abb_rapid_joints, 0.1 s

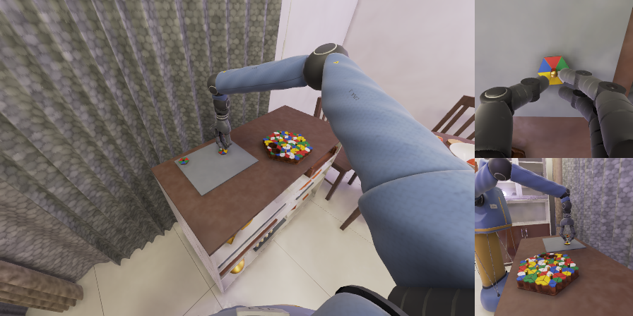R joints 101 16 -115 74 -71 16 121, 917 -73 58, 0 1 -100, 89 46 0, 14, tips 0 -19 176, 15 18 178, -15 18 178. Torso joints 660. Base. Head -10 42. Camera 140 -18 662, 73 -13 -67, -17 -98 0
MoveAbsJ [101.1,16.4,-115.2,73.7,-71.2,16.4,120.6], vmax, fine, tool0;
g_MoveTo 14.0;
Set_thumb [0.0,-18.8,176.5];
Set_index [15.2,17.6,178.3];
Set_middle [-15.2,18.0,178.0];
Set_torso [659.9];
Set_base [0.0,0.0,0.0];
Set_head [-10.0,42.1];

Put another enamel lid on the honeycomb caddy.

MoveAbsJ [100.6,16.1,-116.2,73.7,-69.9,16.2,121.0], vmax, fine, tool0;
g_MoveTo 11.4;
Set_thumb [0.0,-16.1,176.0];
Set_index [15.2,15.3,177.8];
Set_middle [-15.2,16.3,177.5];
Set_base [0.0,-0.1,0.0];
